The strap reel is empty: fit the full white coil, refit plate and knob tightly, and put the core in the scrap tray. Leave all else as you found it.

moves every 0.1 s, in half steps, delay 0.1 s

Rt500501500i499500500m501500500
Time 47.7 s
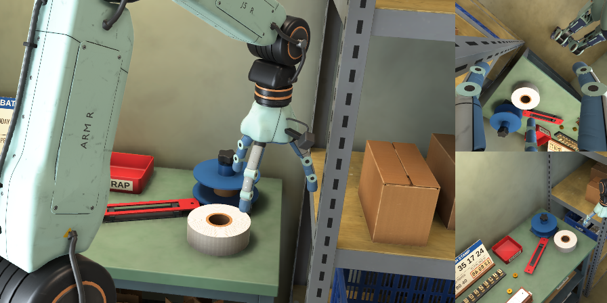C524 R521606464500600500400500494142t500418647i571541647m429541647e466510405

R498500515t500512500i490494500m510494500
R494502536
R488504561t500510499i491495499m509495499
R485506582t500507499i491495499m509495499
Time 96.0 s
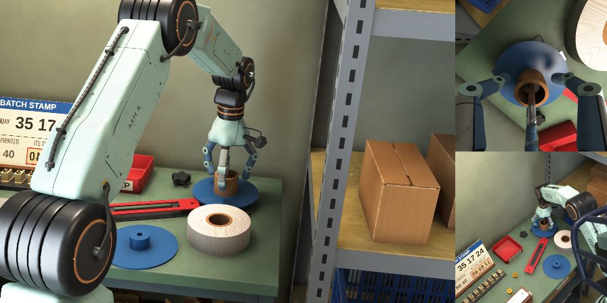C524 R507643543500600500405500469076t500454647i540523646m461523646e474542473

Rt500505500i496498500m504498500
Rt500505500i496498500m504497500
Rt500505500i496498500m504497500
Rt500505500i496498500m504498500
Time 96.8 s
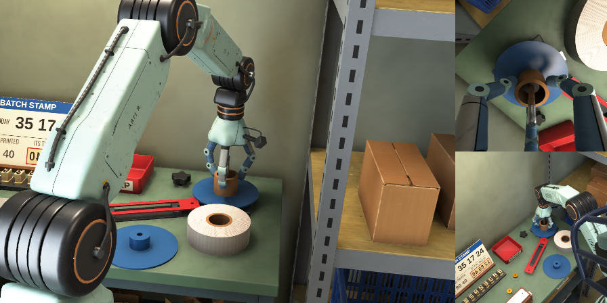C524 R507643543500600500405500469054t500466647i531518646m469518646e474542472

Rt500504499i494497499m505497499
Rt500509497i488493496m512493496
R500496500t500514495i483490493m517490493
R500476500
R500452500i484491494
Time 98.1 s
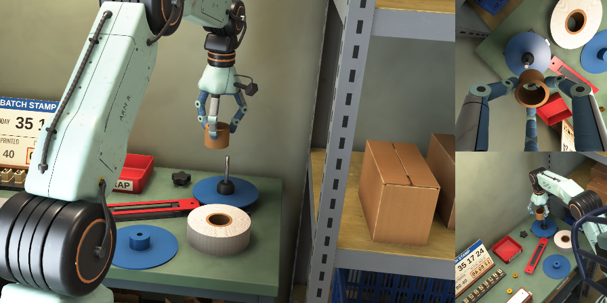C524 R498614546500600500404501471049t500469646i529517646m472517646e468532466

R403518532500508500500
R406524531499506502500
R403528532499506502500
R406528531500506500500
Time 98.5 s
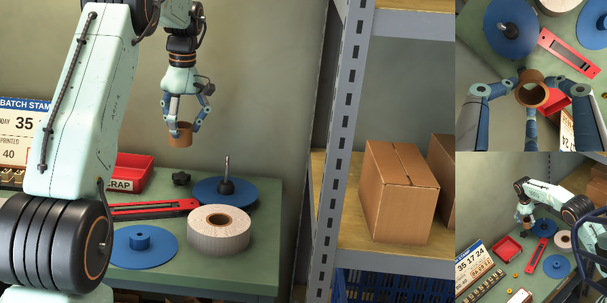C524 R476619553500600500403500476049t500469646i529517646m472517646e460534470

R406530531500506500500
R406532531502508501500
R410540529502508501500
R414546529502506501500
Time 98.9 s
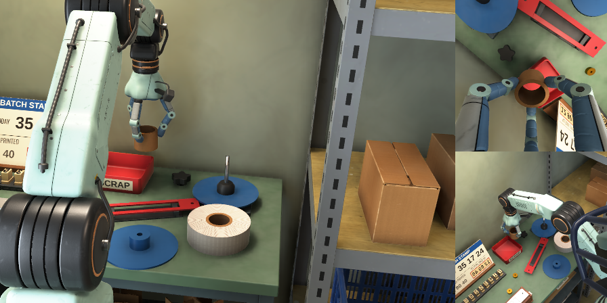C524 R455625559500600500402500482049t500469646i529517646m472517646e452539475

R434558523500506500500
R456568515
R477574507501502503500m515490494
R494570501
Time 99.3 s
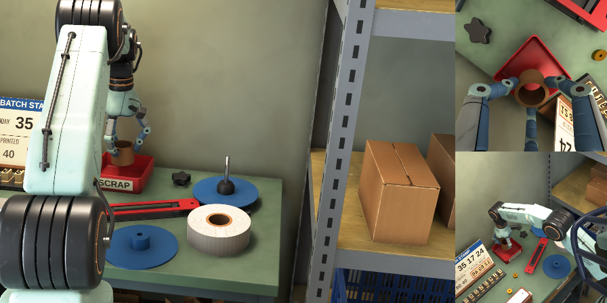C524 R442639564501600500401501485049t500469646i529517646m472517646e445547481

R501554498
R501534498
R502514501
hold
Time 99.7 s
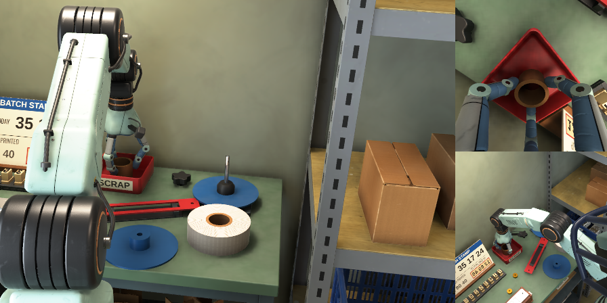C524 R442649564500600500401500485049t500469646i529517646m472516646e445552484

hold
R500502500
Rt500509497i488494496m512493496
R500502500500502500500t500503499i496498499m504497499
Rt500499500i501500500m499500500
R500502500498502499500t500497500i503501500m497502500
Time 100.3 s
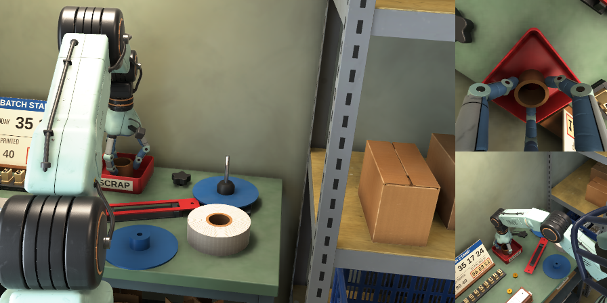C524 R442649564500600500401500486051t500468646i530517646m471517646e445552484

R500498500t500495500i504502500m496502500
R500478500500500500500t500492500i506504500m494504500
R501454498502498501500i504503500m496502500
R509438489500496500500t500497500
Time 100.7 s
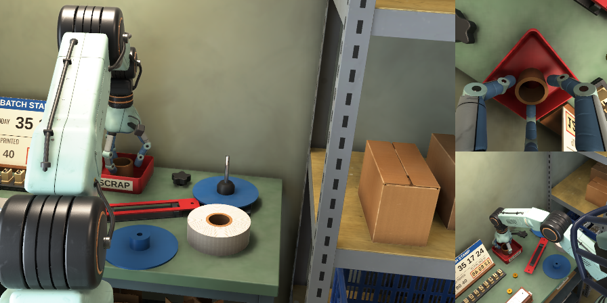C524 R442646564500600500401500486063t500461646i534520646m466520646e445552483

R520434479
R541444460500496500500
R561458439500494500500
R569470430500494500500
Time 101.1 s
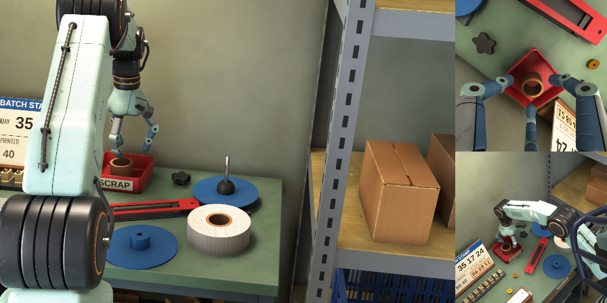C524 R449633557500600500401500483066t500459646i536521646m465520646e447542477

R571478426498494499500
R572484425498494499500
R575486424500494500500
R574488426500496500500
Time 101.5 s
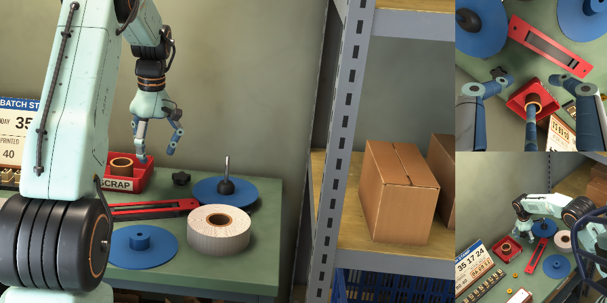C524 R465629541500600501402500479066t500459646i536521646m465520646e453528465

R574490426498494499500
R571490426498494499500
R574490426498494499500
R574492426498494499500
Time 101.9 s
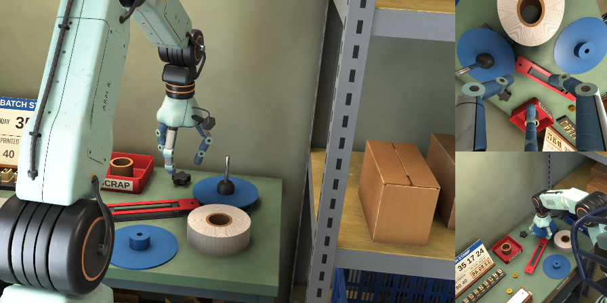C524 R481626524500600501403500475066t500459646i536521646m465520646e458520454

R574498426498494499500
R571508426498494499500
R564516434498496499500
R545526453498496499500
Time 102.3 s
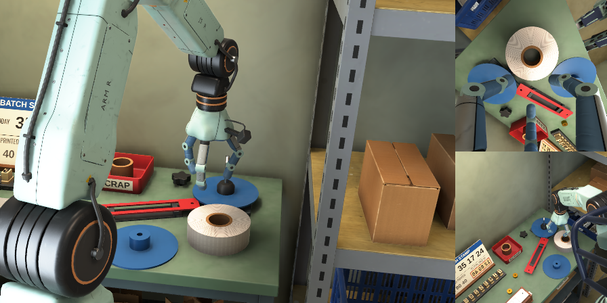C524 R498627508500600501404500470066t500459646i536521646m465520646e462516445

R525532475
R510522492
R501508498
hold
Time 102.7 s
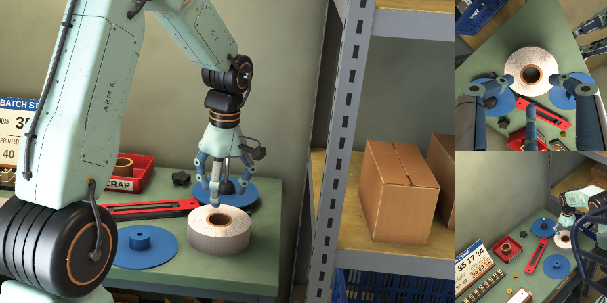C524 R503632503500600500405500469066t500459646i536521646m465520646e465516445

R500500500
R502502501t500493500i506503500m494504500
R502512501t500481500i516509500m484510500
R500524500t500471500i525514500m475515500
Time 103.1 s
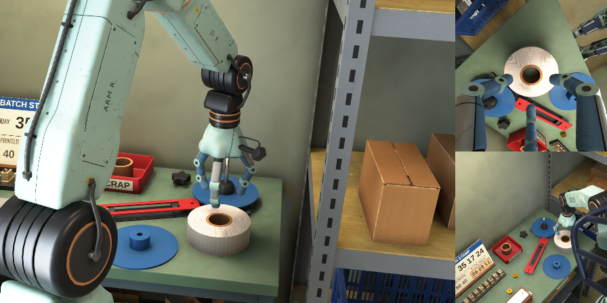C524 R503632503500600500405500469073t500455646i539522646m462522646e465516445

R500530500t500465500i526515501m473515501
R501534498t500478500i521512500m479512500
R501536498
R500538500t500498499
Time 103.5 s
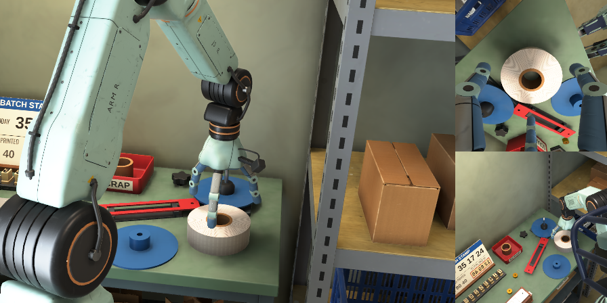C524 R503639503500600500405500469142t500419647i569540647m431540647e467518448

R500546500t500499500
R500552500
R500544500
R500532500
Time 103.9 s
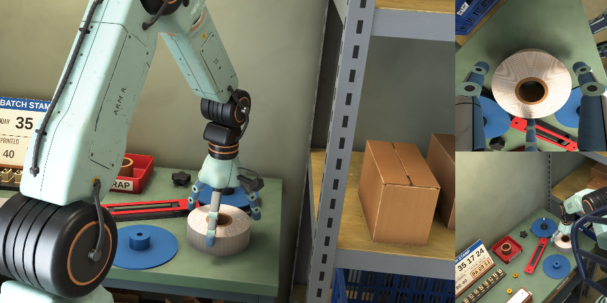C524 R503650503500600500405500469142t500418647i571541647m429541647e470522453

R500516500
hold
R500500500
hold
Rt500505500i496497500m504498500
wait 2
